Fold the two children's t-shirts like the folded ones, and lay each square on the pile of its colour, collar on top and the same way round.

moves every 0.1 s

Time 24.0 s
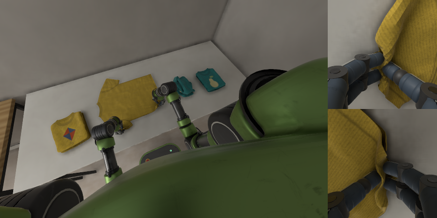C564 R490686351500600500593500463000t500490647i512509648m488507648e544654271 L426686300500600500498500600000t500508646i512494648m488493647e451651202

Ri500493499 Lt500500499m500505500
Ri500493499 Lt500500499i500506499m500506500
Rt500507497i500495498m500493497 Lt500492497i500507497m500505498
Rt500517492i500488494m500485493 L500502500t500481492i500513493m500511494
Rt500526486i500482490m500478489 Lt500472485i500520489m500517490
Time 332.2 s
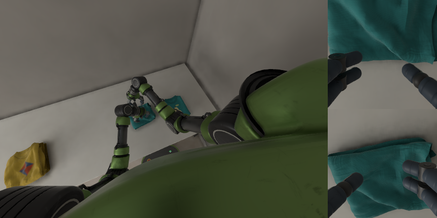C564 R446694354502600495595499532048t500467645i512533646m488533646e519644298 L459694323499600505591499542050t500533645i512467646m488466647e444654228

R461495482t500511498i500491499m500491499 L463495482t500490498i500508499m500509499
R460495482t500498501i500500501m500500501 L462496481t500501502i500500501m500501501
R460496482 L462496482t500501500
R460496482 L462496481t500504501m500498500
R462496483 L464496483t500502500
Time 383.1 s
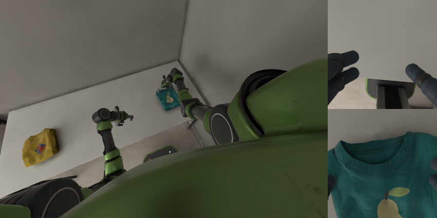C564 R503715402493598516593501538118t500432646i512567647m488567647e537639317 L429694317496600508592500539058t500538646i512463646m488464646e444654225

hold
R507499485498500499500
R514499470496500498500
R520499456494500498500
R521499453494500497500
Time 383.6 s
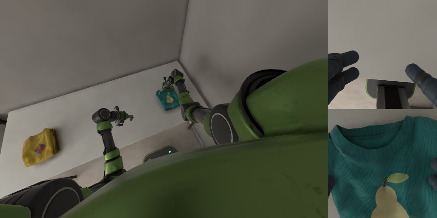C565 R506715395494599513593501538118t500431646i512567647m488567647e539642311 L429694316496600508592500539058t500538646i512463646m488464646e444654225

R517504462495500498500
R511510475
R506516487498500499500
R502519494
R501518498
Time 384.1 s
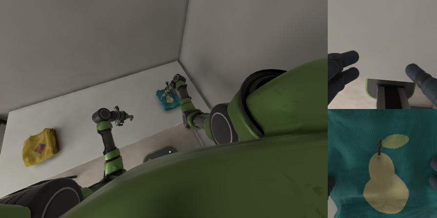C564 R511718386496600508593500538118t500431646i512567647m488567647e541646304 L429694317496600508592500539058t500538646i512463646m488464646e443654225

R500515499
R500512499
R500509498
hold
R500503499
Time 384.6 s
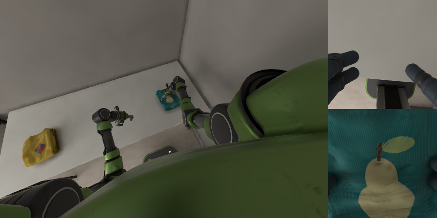C564 R511724386497600508593500538118t500431646i512567647m488567646e541646305 L429694317496600508592500539058t500538646i512463646m488464646e444654225

hold
Rt500501500
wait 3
Ri500500499m500499501
hold
hold
R500494499
R500485499
R500477499
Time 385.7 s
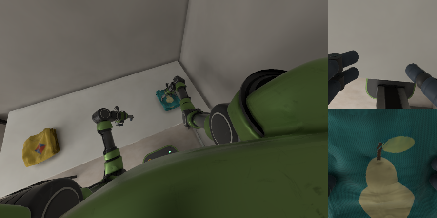C564 R511723386497600508593500538118t500432645i512567646m488567647e541646305 L429694317496600508592500539058t500538646i512463646m488464646e444654225

R500472499i500500501m500499500
R500476498
hold
Rm500501499
hold
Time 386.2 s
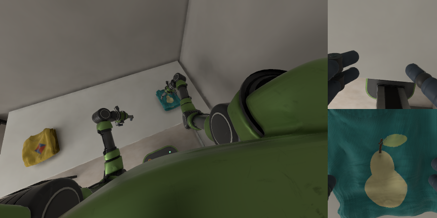C564 R511715385496600508593500538117t500432645i512567647m488566647e541647303 L429694317496600508592500539058t500538646i512463646m488464646e444654225

R500499500m500501500
hold
hold
R507499486499500500500
R513499473
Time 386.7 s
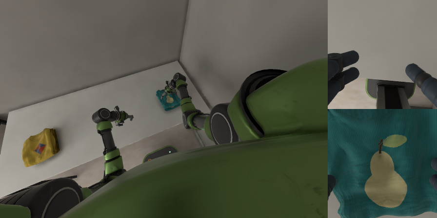C564 R511715385496600508593500538118t500432645i512567647m488567647e541647302 L429694317496600508592500539058t500538646i512463646m488464646e444654225

R518500461498500499500
R520500458498500499500
R517503463498500499500
R513506472498500499500
R508511483
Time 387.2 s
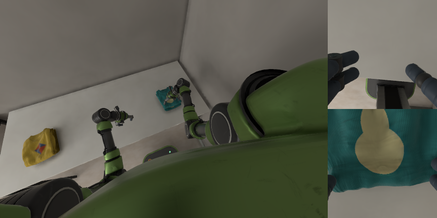C564 R518716371497600506593500538118t500432645i512567647m488567647e544651289 L429694317496600508592500539058t500538646i512463646m488464646e443654225

R504515491
R501518496
R500518498
R500515499
R500512499
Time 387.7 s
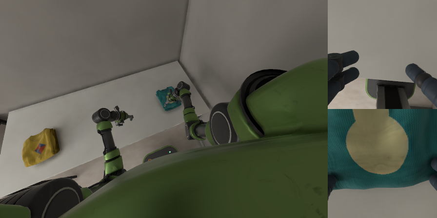C564 R519722369498600505593500538118t500432645i512567647m488567647e544651288 L429694317496600508592500539058t500538646i512463646m488464646e444654225

R500509499
R500507499
R500505499
Rt500499500i500499500m500499500
hold
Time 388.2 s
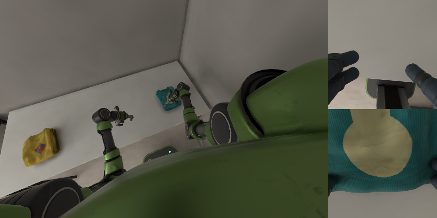C564 R519724370498600505593500538119t500431645i512568646m488568646e544651289 L429694317496600508592500539058t500538646i512463646m488464646e443654226

Rm500498500
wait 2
Rt500501500i500498500
Rm500498501
Ri500498501
Rt500501501
R500499499
R500492499m500497501
R500486499
R500481499
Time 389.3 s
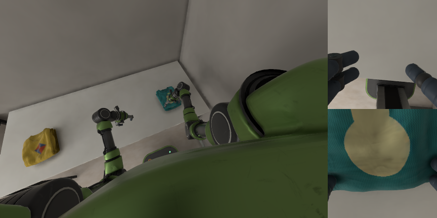C564 R519723369498600505593500538117t500432646i512566647m488566647e544651289 L429694317496600508592500539058t500538646i512463646m488464646e443654225

R500478499m500499500
R500477498i500501500m500501500
R500482498t500499500
hold
hold
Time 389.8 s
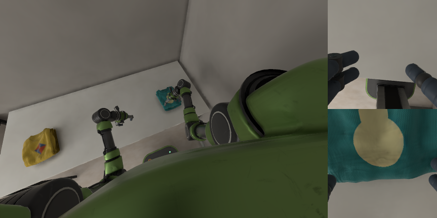C564 R519715369498600505593500538118t500432646i512567647m488567647e544652287 L429694317496600508592500539058t500538646i512463646m488464646e444654225

hold
hold
hold
R496488510503500501500
R491477520506501503500
R487468530508501504500
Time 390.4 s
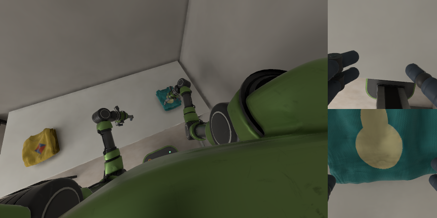C564 R518713372497600507593500538118t500431646i512567647m488567647e544651288 L429694317496600508592500539058t500538646i512463646m488464646e443654225

R485465533509501504500
R485465534509501504500
R484466534509501504500
R483468536509501504500
R483471538509500504500
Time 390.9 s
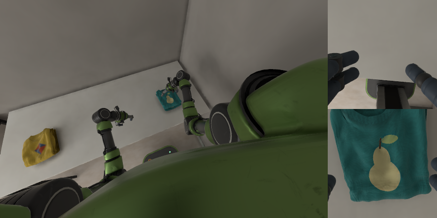C564 R511699385492598519593501536118t500431646i512567647m488567647e542649295 L429694317496600508592500539058t500538646i512463646m488464646e444654225

R482473540509500504500
R483476539508500504500
R488482528
hold
hold
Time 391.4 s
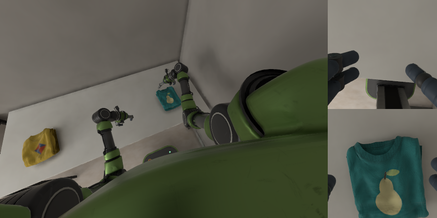C564 R506691399488595527593502536118t500431646i512567647m488567647e541646304 L429694317496600508592500539058t500538646i512463646m488464646e444654225

R499498500501500500500
hold
hold
R501497489t500493500i500507500m500507500 L500498497t500508500i500492500m500491500
R503495480 L499496495t500517500i500483500m500483500
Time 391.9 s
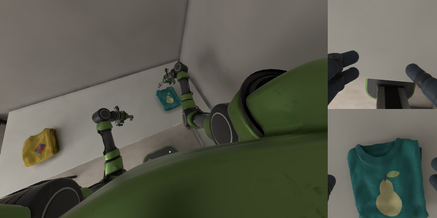C564 R505691400488595528593501536118t500431646i512567647m488567647e541646305 L429694317496600508592500539058t500538646i512463646m488463646e444654225

R504493471499501500500 L499494493t500524500i500476500m500476500
R505491468 L498493492t500527500i500475500m500475500
R505491467 L498492492t500522500i500477500m500477500
R504491467499500499500 L498493492
R504491468499500499500 L498493493t500506499
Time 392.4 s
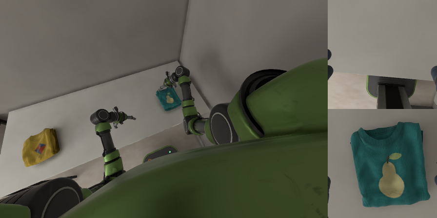C564 R507688388488595528593502536126t500424646i512574647m488574647e542650294 L428692314496600508592500539127t500573646i512428647m488428647e444654224

R504492468 L499493493
R504492467498501500500 L499493493
R504492467 L499492493
R504491467 L499493492
R504492467499500500500 L498493492
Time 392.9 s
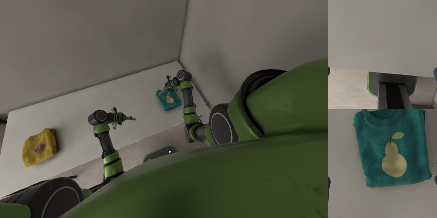C564 R509685375489596526594502535126t500424646i512574647m488574647e543652284 L428689312496600508592500539127t500575645i512426647m488426647e445654222

R502493467 L498493492
R500495467499500499500 L498493493
R498496467 L499493493
R497497467498500499500 L499493493
R497497467 L499493493
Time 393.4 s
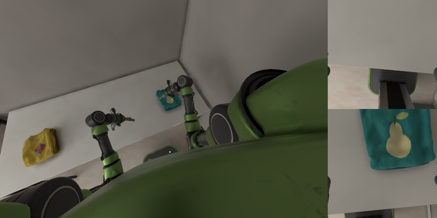C564 R509683364489596525594501535126t500424646i512574647m488574647e545654273 L427687309496600508592500539127t500575645i512426647m488426647e445654221

R497497467 L498493493
R497497467499500500500 L499493493
R497497467 L499493493
R498497466499500500500 L499493493
R498497466 L499493493
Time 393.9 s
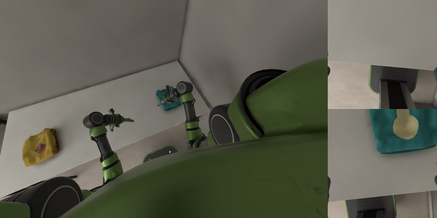C564 R507682350490597524594502534126t500424646i512574647m488574647e547654262 L426684307496600508592500539127t500575645i512426647m488426647e446654220

R497497466499500500500 L498493492
R497497469 L499493493
R498497477499500500500 L499495494
hold
hold
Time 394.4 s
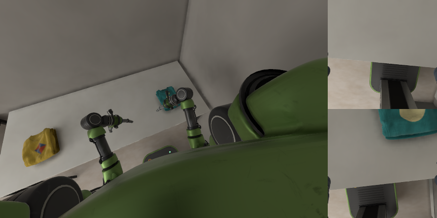C564 R506681340490597523594502535126t500424646i512574647m488574647e549653254 L426682305496600508592500539127t500575645i512426647m488426647e446654220

hold
hold
hold
hold
R501500498
L501500498
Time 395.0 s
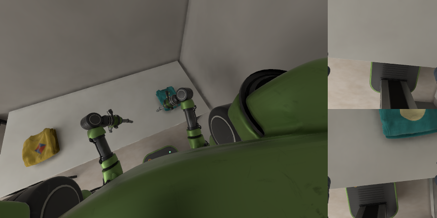C564 R506681339490597522594502535126t500424646i512574647m488574647e549653253 L426682305496600508592500539127t500575645i512426647m488426647e446654219

hold
L501500499
hold
hold
hold
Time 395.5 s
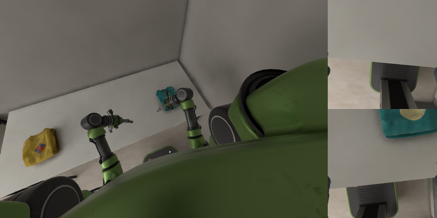C564 R506681339490597522594502535126t500424646i512574647m488574647e549653253 L426682305496600508592500539127t500575645i512426647m488426647e446654219

hold
hold
hold
